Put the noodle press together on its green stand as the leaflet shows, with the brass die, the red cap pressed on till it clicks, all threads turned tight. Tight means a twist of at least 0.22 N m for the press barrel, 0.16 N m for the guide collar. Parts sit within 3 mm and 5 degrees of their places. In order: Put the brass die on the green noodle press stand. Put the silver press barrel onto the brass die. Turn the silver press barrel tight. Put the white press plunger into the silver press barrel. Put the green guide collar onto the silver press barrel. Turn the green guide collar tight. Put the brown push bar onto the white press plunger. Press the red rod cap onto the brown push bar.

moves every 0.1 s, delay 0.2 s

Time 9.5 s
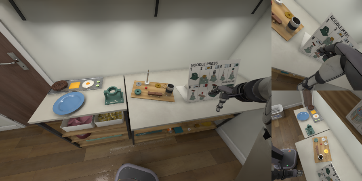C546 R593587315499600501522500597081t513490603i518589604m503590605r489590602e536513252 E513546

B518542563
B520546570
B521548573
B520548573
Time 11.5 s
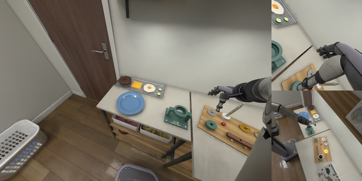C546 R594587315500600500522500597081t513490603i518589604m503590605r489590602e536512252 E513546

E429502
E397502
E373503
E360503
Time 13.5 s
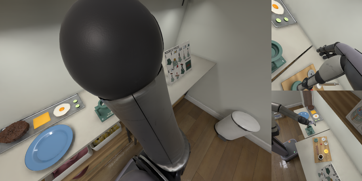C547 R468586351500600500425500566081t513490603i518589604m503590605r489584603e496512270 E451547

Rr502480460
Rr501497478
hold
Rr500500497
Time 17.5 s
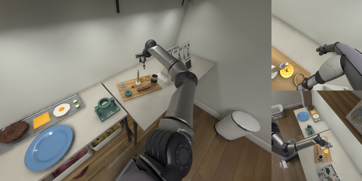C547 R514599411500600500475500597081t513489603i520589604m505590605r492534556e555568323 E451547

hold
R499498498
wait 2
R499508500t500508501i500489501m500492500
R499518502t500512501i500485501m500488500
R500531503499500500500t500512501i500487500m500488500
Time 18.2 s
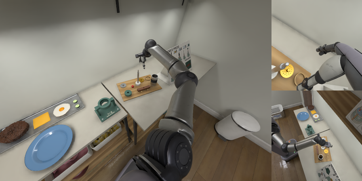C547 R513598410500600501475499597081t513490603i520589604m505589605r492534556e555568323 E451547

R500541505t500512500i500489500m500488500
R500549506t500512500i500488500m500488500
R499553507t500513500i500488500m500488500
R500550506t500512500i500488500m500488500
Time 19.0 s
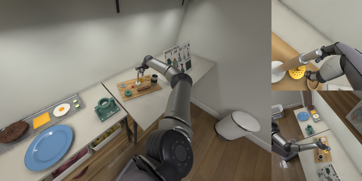C547 R513626414500600499475501597028t513519605i520559605m505559605r492534556e552571325 E451547

Rt500505499i500497499m500495499r500500499
Rt500502500i500499500m500499500r500500499
Rt500505499i500497499m500498499
Rt500499500i500500501m500501500r500500501
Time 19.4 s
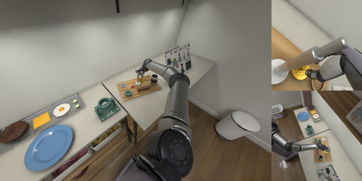C547 R513631415500600500475500597021t513522604i520556605m505556605r492534555e550572326 E451547

Rt500499500r500500501
R499501499500495500500i500501500
R499504499500487500500
R499506499500478500500
R499507499501470500500
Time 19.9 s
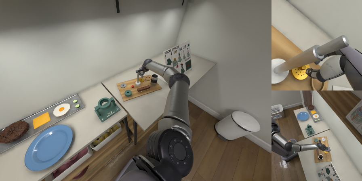C547 R513631415500600499472500596020t513523604i520555605m505556605r492534556e550572326 E451547

R500507499501472500500
R500509499
R500511498
R500513498500497500500
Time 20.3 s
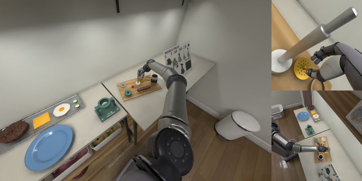C547 R513634415500600500445500584020t513523604i520555605m505556605r492534556e548574327 E451547

R500512498
R499510499
R499506499t500505500i500496500m500496500
hold
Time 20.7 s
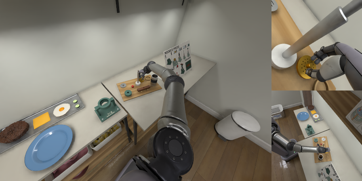C547 R513638415500600500441500581020t513523604i520556605m505556605r492534556e546576327 E451547

Ri500496500m500495500
Rt500504500i500496500m500495500
Rt500504500i500496500m500496500
Rt500504500i500496500m500495500
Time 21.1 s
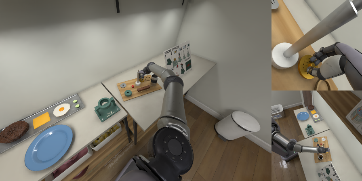C547 R513640415500600500441500581012t513527604i520551605m505551605r492534556e546577327 E451547

R499499499t500499500i500496500m500495500
Ri500495500m500501500
Rt500505499i500499500m500499499
Rt501511497i499499499m500498498r500500498
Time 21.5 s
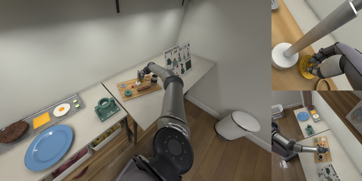C547 R513640415500600500441500581007t513528605i520547605m505547606r492534556e546577328 E451547

R500498498m500496498
R500491499t501507498m500497499r500500497
R500482499
R500469499t500505499r500500498
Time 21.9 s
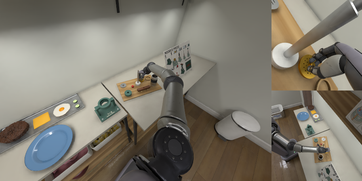C547 R513640415500600500441500581005t513530604i520548605m505548605r492534554e546577327 E451547

R500457498r500500498
R499444498e509488496
R500435498t500507498i499496499m500496498r500500498
R500430499m500495498r500500498
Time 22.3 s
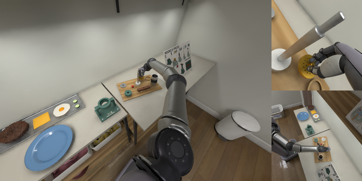C547 R513629415500600500441500581006t513530605i520548605m505548606r492534551e548574327 E451547

R499428498t500508497r500500498
R495429493m499495498r500501498
R489432486
R480445473
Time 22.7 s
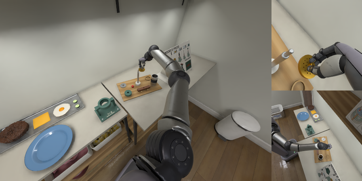C547 R513607415500600500441500581005t513530605i519548605m506548605r492534549e549569326 E451547

R470461461
R463482452i500496498r500501499
R459498447
R457508445
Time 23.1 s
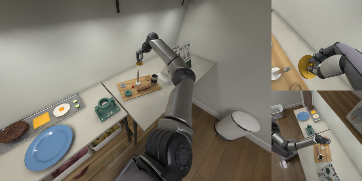C547 R506590406500600500441500581005t513530604i519548606m505548605r492535548e552564324 E451547

R457512444
R457514444
R457515444
R457515444
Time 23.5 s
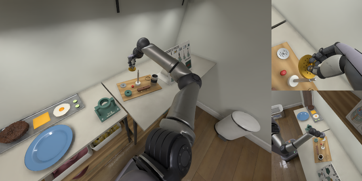C547 R492592388500600500442500581004t513531604i520547605m505548605r492536547e559568321 E451547

R456515445
R456514445
R457515445e487493507
R457514445
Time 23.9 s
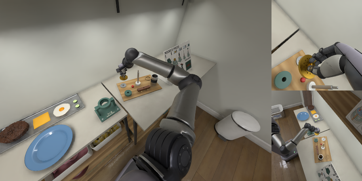C547 R478598370500600500442500581004t513531604i520547605m505548605r492536547e559569321 E451547

R457515445
R457515445
R459516446
R464515453
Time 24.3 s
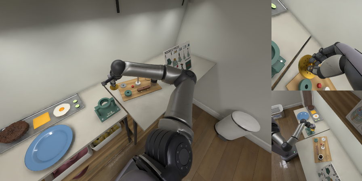C547 R463603351500600500442500581004t513531604i520547605m505548605r492536547e553566324 E451547

R471515461
R481515474e477495505
R489513485e487501504
R495508493
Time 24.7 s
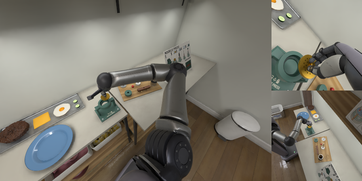C547 R452608336500600500441500581004t513531604i520547605m505548605r492536547e542559327 E451547

hold
R499500498
hold
hold
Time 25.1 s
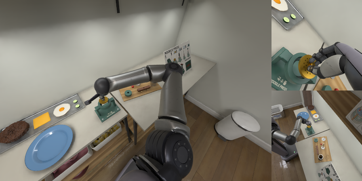C547 R450612334500600500441500581004t513531604i520547605m505548605r492536547e538560328 E451547

hold
hold
Rt499507498i499497499m500495497
R501499500
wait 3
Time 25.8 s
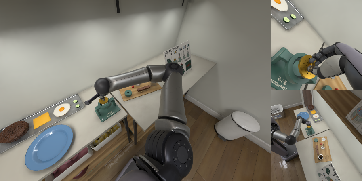C547 R450612334500600500441500581005t513530604i520547605m505548605r492536547e538560328 E451547

hold
R499500499
R499503499501500500500
R499505499
R498506498
R498506498501500501500
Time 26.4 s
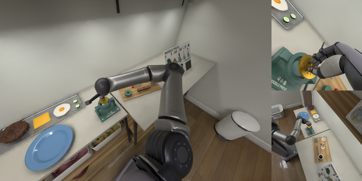C547 R450612334500600500441500581005t512530604i520547605m505548605r492536547e538560328 E451547

R498506499
R499506499501500501500
R499506499501500500500
R499506499
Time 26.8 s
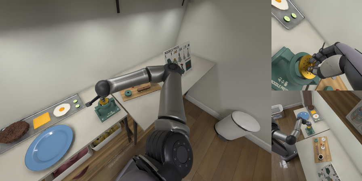C547 R449615334500600501441499581005t512530604i520547605m505548605r492536547e538560328 E451547

R499506499
R500506499
R500506499
R500506499
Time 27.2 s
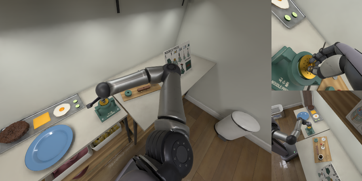C547 R449617334500600501441499581005t512530604i520547605m505548605r492536547e537561328 E451547

R500506499
R500506499
R500506499
R500505499
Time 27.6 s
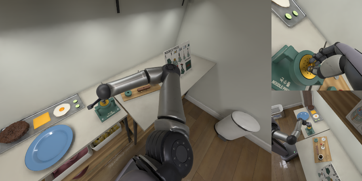C547 R449619334500600502441499581005t512530604i520547605m505548605r492536547e537562328 E451547

hold
hold
hold
R499500499t500504499i500499500m500498499
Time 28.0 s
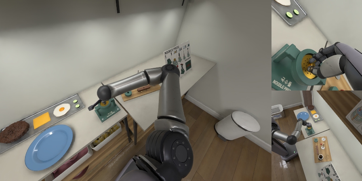C547 R449622334500600502441498581005t512530604i520547605m505548605r492536547e537562329 E451547

Rt500499500i500499500m500499500
Rt500498500i500502500m500501500
Rt500497500i500503500m500503500
Rt500497500i500505500m500504500
Rt500495500i500506500m500506500r500499502
Rt500496500r500499504
Rr500499504
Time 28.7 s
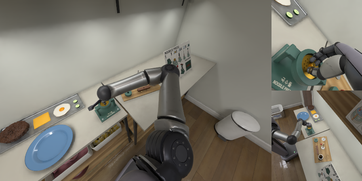C547 R449622334500600502441498581012t512526605i520551605m505551605r492536547e536562329 E451547

Ri500502500r500499505
Rr500499504
R500494499r500499503
R501484500r500500502
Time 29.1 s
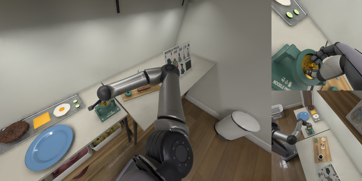C547 R449622334500600502441498581019t512523605i520555605m505555605r492534553e536562329 E451547

R508475505500501500500t500492500i500509500m500509500
R520471514500502500500t500483500i500517500m500517500
R534475524500503500500t500476500i500523501m500520501
R545483532500505500500i500517500m500518500
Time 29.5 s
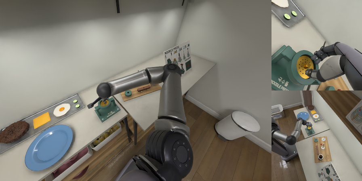C547 R451617335499600502442498581027t512520605i520560605m505559605r492534555e538561328 E451547

R552491537500506500500
R555497539500507500500
R556499540500508499500
R556501541500509499500
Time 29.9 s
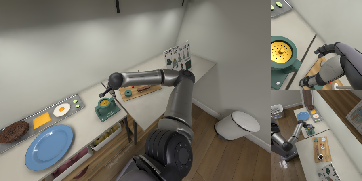C547 R465611346499600501446498584068t512499605i520580605m505580605r492534555e552566324 E451547

R556501541500510499500
R556501541500510500500
R556501540500510500500
R556501540500510499500
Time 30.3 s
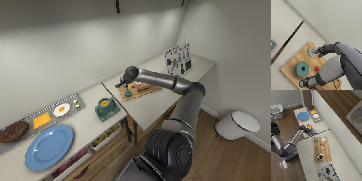C547 R484611361499600501455499590070t512498605i520580605m505581605r492534555e565577317 E451547

R556501541500510499500
R556501541500510499500
R556501541500510500500
R556500541500510500500
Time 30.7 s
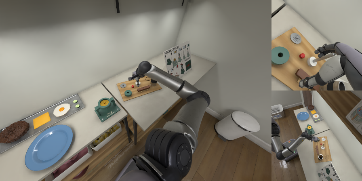C547 R503612375500600501466499594070t512498605i520580605m505581605r492534555e572585311 E451547

R556501541500510499500
R556501540500510499500
R553501538500509499500
R547500533500509500500
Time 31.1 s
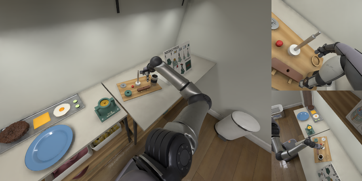C547 R522612389500600500477500597070t512498605i520580605m505581605r492534555e573587309 E451547

R537499527501508500500
R527499520501507500500
R517499513501505499500
R509499507500503499500
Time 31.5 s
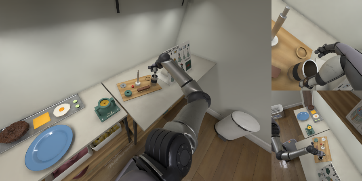C547 R536613399499600500486500599070t512498605i520580605m505581605r492534555e572585310 E451547

hold
hold
hold
hold
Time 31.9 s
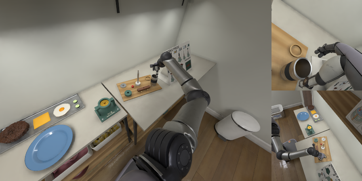C547 R541613403500600500490500600070t512498605i520580605m505581605r492534555e571584311 E451547

R499506498
R499512498
R499519498
R499523498
R499523499
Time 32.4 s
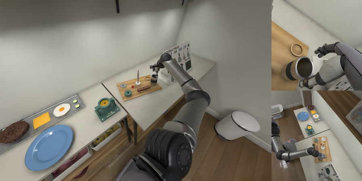C547 R541615402500600500490500600070t512498605i520580605m505581605r492534555e572584311 E451547

R499520499
R499515499
R499510499t500504500i500495500m500496500
Ri500494500m500495500
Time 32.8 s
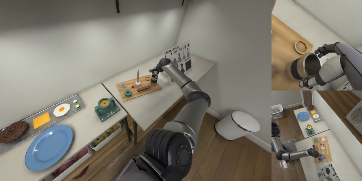C547 R541623402500600500490500600070t512498605i520580605m505581605r492534555e572586310 E451547

Rt500504500i500494500m500495500
Rt500504500i500494500m500495500
Rt500504500i500494500m500495500
Rt500504500i500494500m500495500
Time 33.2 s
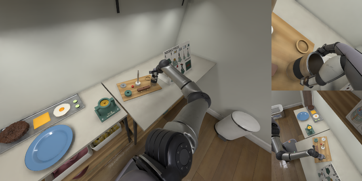C547 R541625402500600500490500600060t512502605i520574605m505576605r492534555e572586310 E451547

Rt500504500i500499500m500495500
Rt500504500m500495500
Rt500501500i500499500m500499500
R500495499t501509500i499493500m500496499r500500499
R500488499t501518498i499489499m500491498r500500497
R497477497500499500500t501523497i499487499m500488498
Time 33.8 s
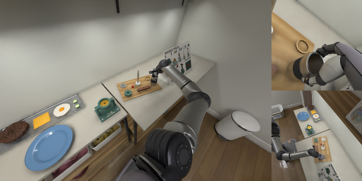C547 R541625402500600500490500600053t512506605i520571605m505571606r492534555e572586310 E451547

R492464494501496500500t501523497m500489498
R481458486501491500500t501524496i499486498m500488497r500500498
R467458476500485500500r500500498
R456465467500480500500t502524496r500500498
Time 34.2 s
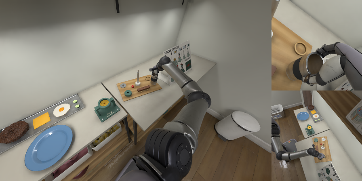C547 R539617401500600500488500599049t512507605i521569605m505570605r492534552e572585310 E451547

R448473461500476500500r500500498
R445480458500473500500
R443484457500471500500r500500498
R443486457500469500500
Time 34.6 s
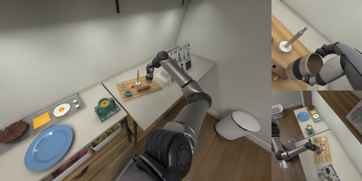C547 R525607391500600500465500594049t512507605i521568605m505569605r492534550e573586309 E451547

R442487457499468500500
R442487457499467500500r500501499
R442487458499466501500
R442487458500465501500
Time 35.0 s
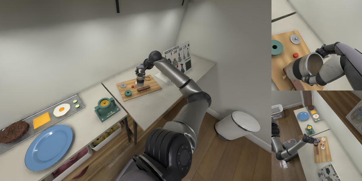C547 R506603377501600500435500576049t512507605i521568605m505569605r492534548e572585310 E451547

R442487457500465501500
R443487457500465500500i498487498m500489498r500501499
R442486457499465500500
R442487457499465500500
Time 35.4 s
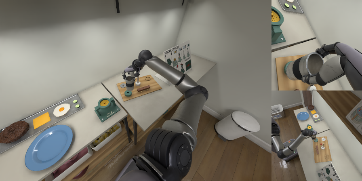C547 R487599363500600501410500544049t512507605i521568605m505569605r492535548e568580314 E451547

R442487457499466501500
R443488457499468501500
R443490458499469501500
R448495461500471501500
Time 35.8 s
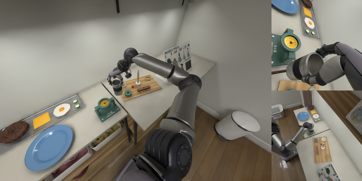C547 R471596350501600500401501510049t512507605i521569605m505569605r492536547e559570321 E451547

R456503467500472501500
R469510476500475501500
R482513487500477500500
R492511494500482500500
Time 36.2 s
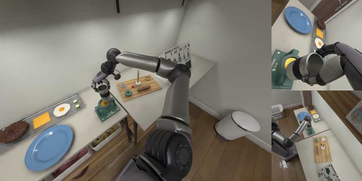C547 R452595337500600500404500472049t512508605i521569605m505569605r492536547e546560326 E451547

R498506498
hold
hold
R500498498
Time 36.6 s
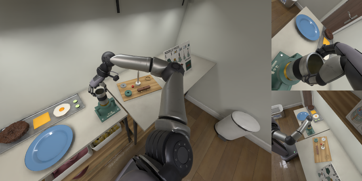C547 R449599335500600500411500454049t512508605i521569605m505569605r492536547e540559327 E451547

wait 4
R500497498
hold
hold
R500499498
R500501498
R500504498e501506501
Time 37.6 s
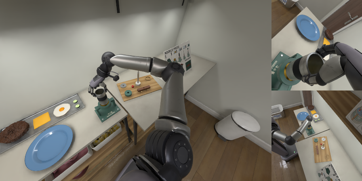C547 R449599334500600500411500454049t512508605i521569605m505569605r492536547e539559327 E451547

R500505499
R500505499
R500504499
R500503499
